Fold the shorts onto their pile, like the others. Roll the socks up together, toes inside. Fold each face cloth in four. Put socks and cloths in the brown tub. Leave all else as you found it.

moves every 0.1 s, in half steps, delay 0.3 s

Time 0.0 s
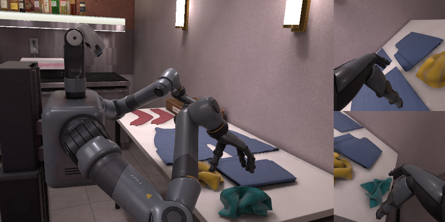C514 R551598470500600500597500526096t517487622i529606624m506607625r482607621e502599391 L528593568500600500403500475096t517513622i529394623m506393625r482393621e437590604

hold
R500496500 L500496500
R500484500e500484500 L500484500e500484500
R500470500e500468500 L500470500e498468501
R500456500e500458500 L500456500e500458500
R497448499e504454503 L497448499e504456500
R500448500e504454503 L500448500e504456500
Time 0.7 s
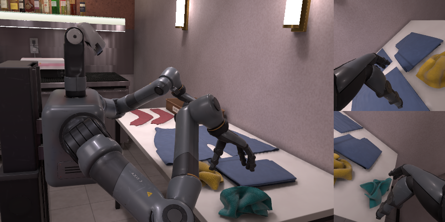C514 R551597470500600500597500526096t517487622i529606624m506607625r482607621e502598391 L528591568500600500403500475096t517513622i529394623m506393625r482393621e438589604

R500458500e500458500 L500458500e500458500
R500458500e500458500 L500458500e500458500
R499460498e500460500 L499458498e500458500
R499462498e500462500 L499460498e500460500
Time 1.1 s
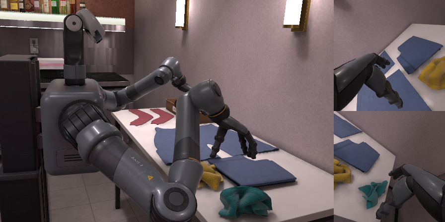C514 R551586470500600500597499526096t517487622i529606624m506607625r482607621e503588391 L528581568500600500403500475096t517513622i529394623m506393625r482393621e438579604

R500462500e500462500 L500462500e500462500
R500462500e500462500 L500464500e498462501
R500462500e500462500 L500464500e498462501
R500466500e497464499 L500466500e497464499
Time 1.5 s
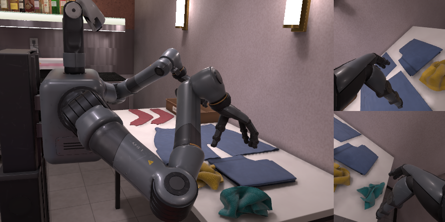C514 R551576470500600500597500526096t517487622i529606624m506607625r482607621e503579391 L528571568500600500403500475096t517513622i529394623m506393625r482393621e438570604

R500478500e494468496 L500476500e495470498
hold
hold
R500498500
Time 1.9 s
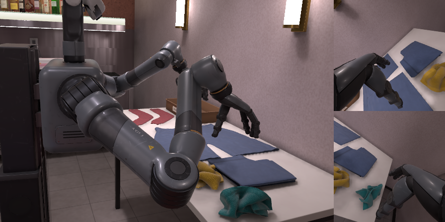C514 R551569470500600500597500526096t517487622i529606624m506607625r482607621e503571391 L528564568500600500403500475096t517513622i529394623m506393625r482393621e438562604

hold
hold
hold
B500500504
